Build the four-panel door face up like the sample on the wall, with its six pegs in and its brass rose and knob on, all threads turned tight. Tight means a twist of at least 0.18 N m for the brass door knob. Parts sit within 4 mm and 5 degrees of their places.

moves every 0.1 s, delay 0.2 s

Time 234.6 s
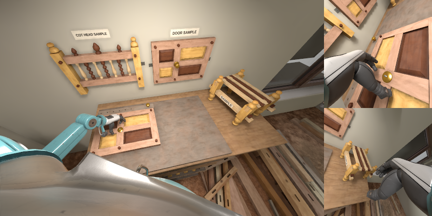C550 R638573301509598519541479589058t515511625i521584626m505584626e632536198 L429656339500600500453500412088t515507623i521396624m505413625e395596252 E519550

hold
Lm500495500
hold
L501498501t499491501i500502500m500505500
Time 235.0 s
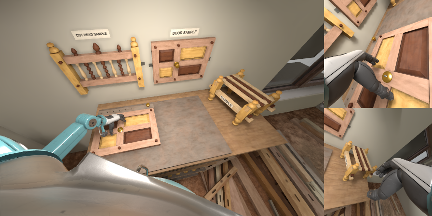C550 R638573301509598519541479589058t515511625i521584626m505584626e632536198 L429656339500600500453500412096t516512623i524397625m507395625e395596252 E519550

L503490503500499500500t499485502i500508500m500511500
L507484509500497500500t500482501i500510500m500512500
L518487523500493500500t500485501m500513500e518514519
L530493536500490500500t500487500i500508499m500512500e532522531
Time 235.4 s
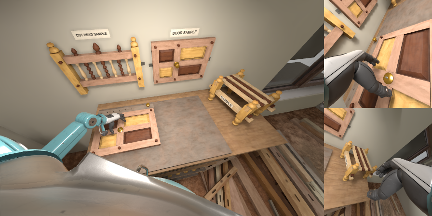C550 R638573301509598519541479589058t515511625i521584626m505584626e632536198 L430653340500600500454500411085t515502624i524404627m506401625e395596252 E519550

L537496545500488500500t500487500i500510499m500512500e542522540
L539498548500487500500t500495500i500511500m500512500
L540499548500486500500t500497500i500512500m500510500
L540499547500486500500t500498500i500505500m500505500
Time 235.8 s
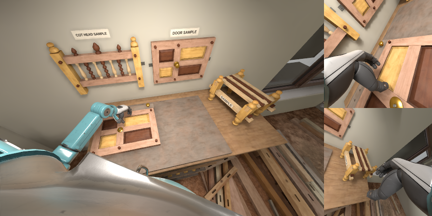C550 R638572301509598519541479589058t515511625i521584626m505584626e632536198 L443650356500600500468500405055t515485624i524415625m506416625e406604264 E519550

L540499548501486500500i500505500m500503500
L539500548501487500500t500501500i500501500m500501500
L537501545501487500500t500497500i500503500m500503500
L533502539501489500500t500498500i500501500m500501500e539480537
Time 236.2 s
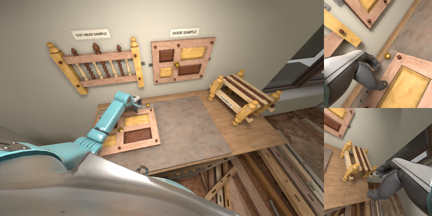C550 R638573301509598519541479589058t515511625i521584626m505584626e632536198 L460650377500600499488500401045t515483624i524423625m506423625e428606283 E519550

L523506527500492500500t500496500i500502500m500501500e523481528
L513509516500495500500t500499500i500499500e513486518
L505508507i500499500e507494507
Lt500501500i500499500
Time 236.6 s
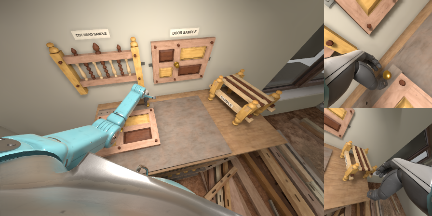C550 R638573301509598519541479589058t515511625i521584626m505584626e632536198 L472651391500600499502499400041t515481624i524425625m506425625e444598298 E519550

hold
hold
hold
hold
hold
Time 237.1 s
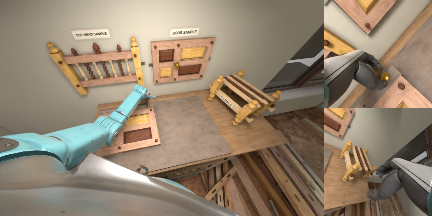C550 R638572301509598519541479589058t515511625i521584626m505584626e632536198 L473653392500600500503500400042t515482624i524424625m506425625e446597301 E519550

L499501500
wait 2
L500501500
L500507500
L500513499501500500500
